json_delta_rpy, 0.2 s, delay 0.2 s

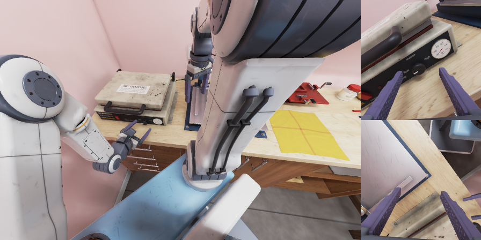R 501 -348 1135, 0 0 -100, 0 100 0, 80. L 630 -117 966, 59 -71 -39, -80 -46 -38, 73. Camera 221 -47 1463, 50 -39 -77, -61 -79 0

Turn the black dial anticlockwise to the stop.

{"left": {"position": {"x": -3.8, "y": 16.7, "z": 10.1}, "rotation": {"roll": 6.1, "pitch": 2.6, "yaw": 0.7}, "grip": 0.99}}
